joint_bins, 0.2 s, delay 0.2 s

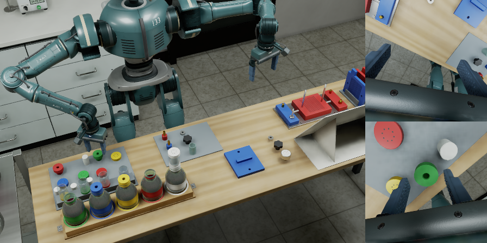R joints 63 72 -99 126 61 -68 94, 301 -288 863, 0 0 -100, -55 -83 0, 56. L joints 105 84 -91 110 -84 102 -136, 371 420 1119, 1 0 -100, 29 -96 1, 110. Torso joints 471. Base. Camera 1576 -302 2169, -69 22 -69, 33 94 -3

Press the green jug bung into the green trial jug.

128 129 128 128 128 128 127 131 128 128 128 128 128 128 128 255 128 128 128 128
